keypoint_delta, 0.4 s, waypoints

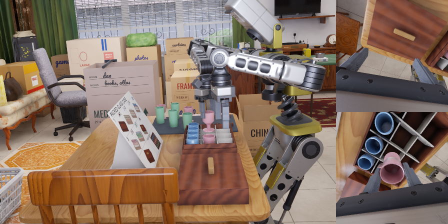R 149 422 1583, 0 100 1, 76 0 65, 52. L 158 342 1193, 0 100 0, -6 0 100, 110. Base. Camera 1354, -2 25 97, 100 6 0

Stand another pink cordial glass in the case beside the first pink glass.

R500565503504499504493501492 L500500500 B500500500
